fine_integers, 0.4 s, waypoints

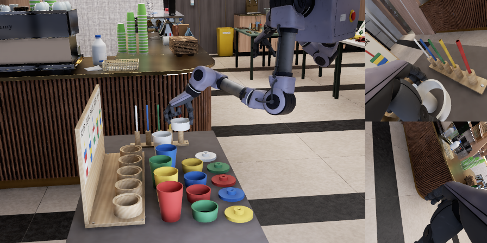R 421 -300 335, -12 -28 -95, 99 -8 -10, 96, tips 15 -12 123, 26 105 124, 5 106 125, -16 106 122, -40 102 103. L 426 360 147, 0 0 -100, -92 -39 0, 74, tips 15 -1 125, 24 -90 126, 5 -90 126, -11 -40 59, -27 -38 54. Base. Camera -672 1618 670, 62 -72 -30, -76 -65 -2
42078,-29995,33510,21825,20358,-4362,9600,1501,-1203,12307,2592,10542,12444,500,10633,12532,-1610,10618,12174,-3972,10202,10319,42639,35994,14739,26174,-17344,58,7400,1495,-119,12470,2445,-9025,12551,500,-9014,12554,-1145,-3995,5855,-2717,-3771,5400,0,0,0

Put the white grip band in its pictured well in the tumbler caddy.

42056,-29935,33514,21823,20355,-4374,9600,1499,-1201,12307,2591,10539,12445,500,10631,12533,-1610,10615,12175,-3972,10200,10320,41242,45615,16215,27243,-15653,3,5931,1594,-1255,12531,2401,-8440,12598,500,-8471,12534,-1148,-4132,5661,-2725,-3907,5172,9,6,-4
